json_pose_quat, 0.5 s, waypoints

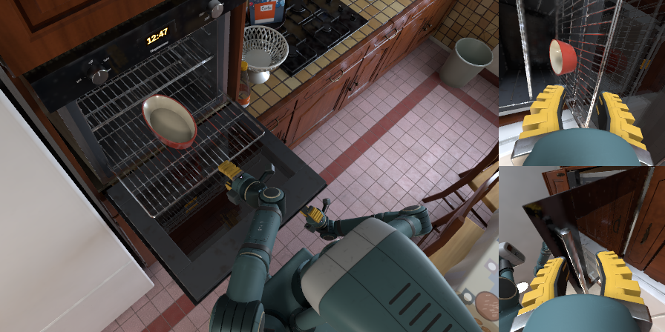R 277 -300 983, 58 34 74, 79 0 -61, 40. L 463 -65 1291, 87 0 -49, -49 0 -87, 45. Camera 114 283 2302, 29 -37 -89, -68 -73 8
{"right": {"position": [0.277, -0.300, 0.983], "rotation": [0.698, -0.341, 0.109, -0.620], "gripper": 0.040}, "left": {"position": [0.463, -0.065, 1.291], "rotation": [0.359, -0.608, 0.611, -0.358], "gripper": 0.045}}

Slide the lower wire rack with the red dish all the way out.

{"done": true}
